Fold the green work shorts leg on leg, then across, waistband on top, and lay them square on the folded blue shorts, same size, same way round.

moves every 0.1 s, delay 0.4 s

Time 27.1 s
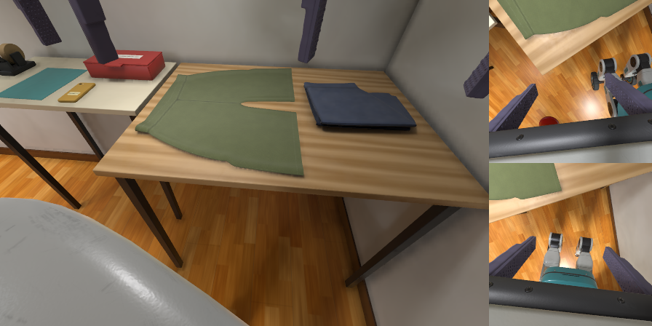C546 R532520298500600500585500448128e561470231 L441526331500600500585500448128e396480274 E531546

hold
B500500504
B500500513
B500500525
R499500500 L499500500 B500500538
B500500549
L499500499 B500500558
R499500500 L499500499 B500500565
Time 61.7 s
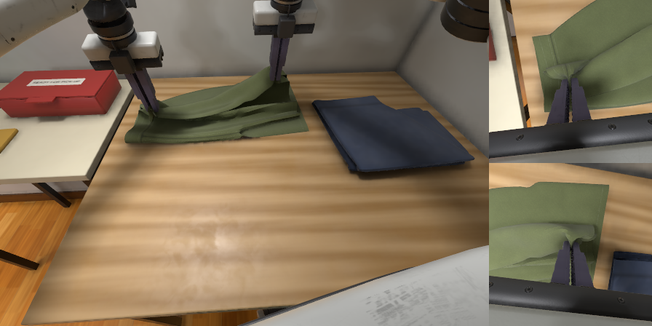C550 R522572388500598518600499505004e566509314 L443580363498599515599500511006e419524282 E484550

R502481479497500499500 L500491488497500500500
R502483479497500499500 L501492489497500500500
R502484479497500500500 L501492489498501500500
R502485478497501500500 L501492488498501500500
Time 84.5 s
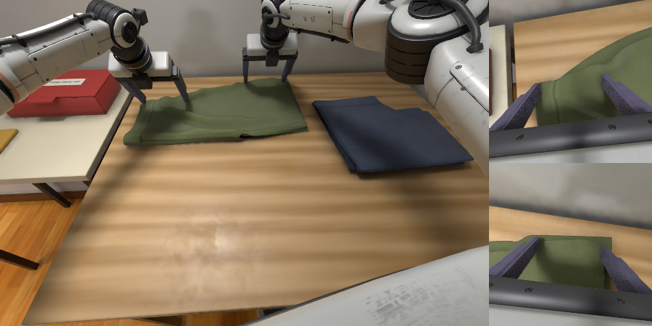C550 R519590417498587550600499505116e556523318 L442590388497587549600500505114e420531283 E484550

L500495499
R500499500501500500500
R500500500
hold
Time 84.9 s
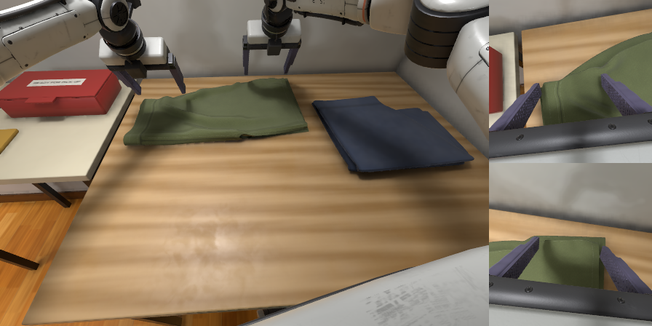C550 R519581415498586551600499505116e560518317 L442581387497586551600500505114e417527282 E484550

hold
hold
hold
R499500500499499500492 L501499498500500500494
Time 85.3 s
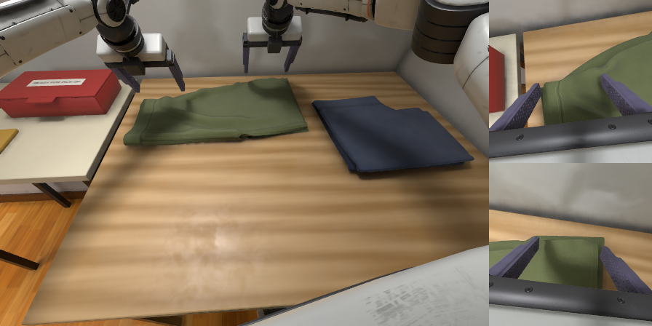C550 R519580415498586552600499505116e561517317 L442580386497586551600500505114e417527282 E484550

R498500500499499500486 L503499495500499500488
R496499499 L505498492e494492496
R494498498500500500490 L508497489500500500482e493493497
R493497498 L510496486e492495497
R492498498500500500494 L511497484499499499494e491493494
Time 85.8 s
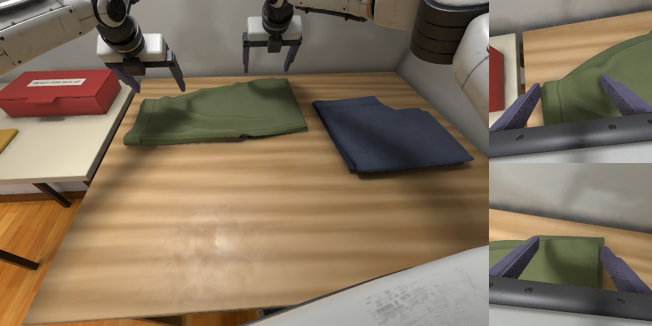C550 R519580415498586551600499505116e560517317 L442580386497586551600500505114e416527282 E484550

R490499498 L513497482e492493495
R490498497500499500494 L515496480499500500494
R490498497 L516496480
R489498497499499500492 L517496481499500500492
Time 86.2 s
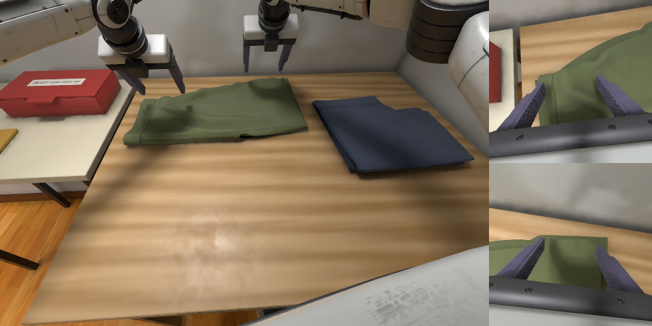C550 R516579414498586551600499506090e559517317 L446578380497586551600500506090e413524280 E484550

R488499497 L517498482499499500500
R489499498 L517498484
R490499498 L517498486
R491499498 L517498487
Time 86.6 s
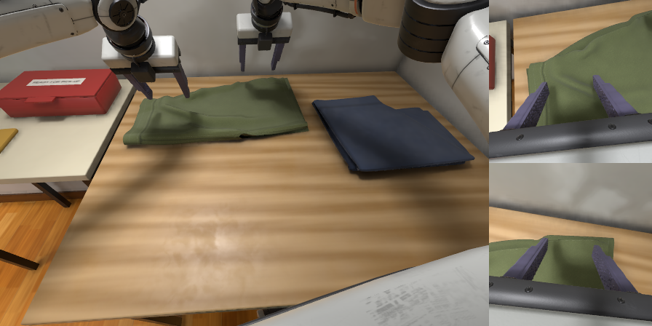C550 R511578413497586551600499507076e556516317 L453576372497586551600500506076e409521278 E484550

R490500498 L518500489
R489501498 L519501491
R489501498 L522502492
R488501498 L525502493e514495505
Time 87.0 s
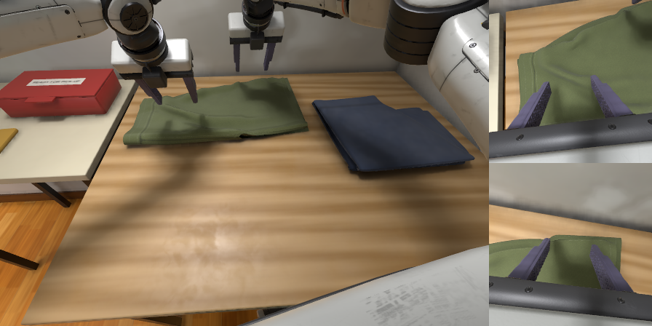C550 R507578412497587550600499507076e552517316 L460575365496586550600500507076e410519277 E484550

R487503498 L527503493
R487504498 L528504493
R488504498 L528505493
R488503499 L527505494
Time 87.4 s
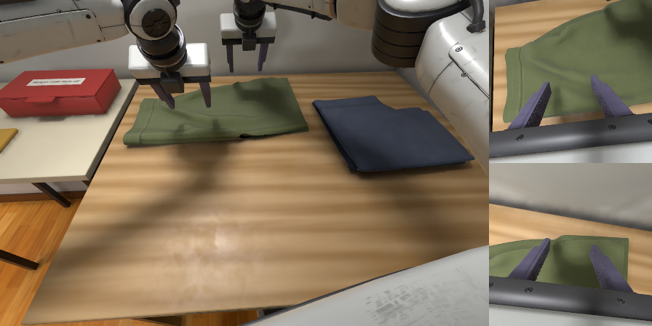C550 R502578411497587550600499507076e548517316 L469576361496586550600500507076e413518279 E484550

R488504499 L526505494
R489505498 L524505495
R492505499 L520506496
R493504499 L517506497
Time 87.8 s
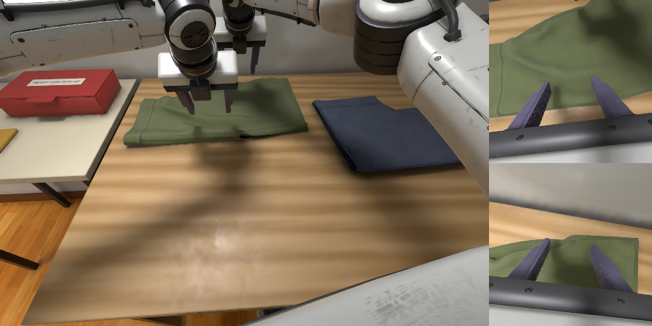C550 R496579410497587550600499507076e543519316 L482578357496586550600500507076e421518282 E484550

R494505499 L512506498
R496505500 L507506499e506499501
R499507500 L503507499
R500508500 L501508500
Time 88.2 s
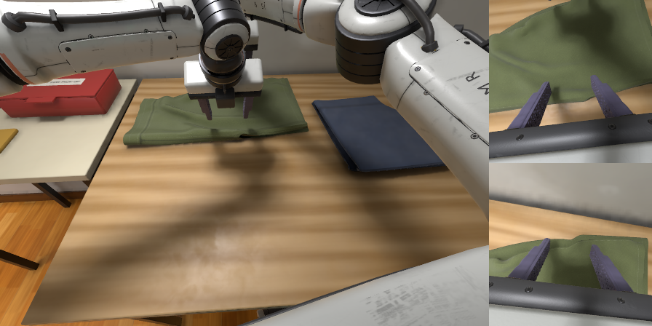C550 R492582409497587550600499507076e538522315 L492580355496587550600500507076e428519284 E484550

R501509500 L500511500
R500511499 L500512500
R500512499 L500513500
R500512500 L500513500
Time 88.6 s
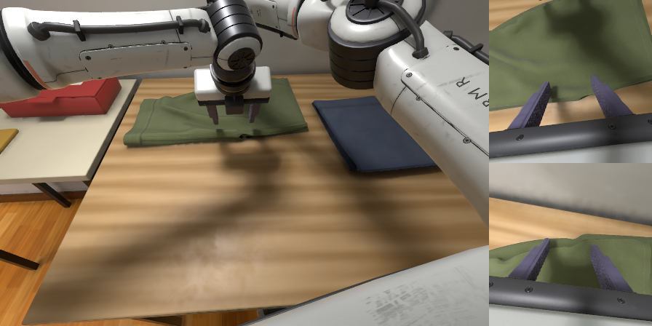C550 R491584409497587550600499507076e536523315 L494583355496586550600500507076e431519284 E484550

R500511500 L500511500
R500509500 L500510500
R500506500 L500508500
R500505500 L500505500
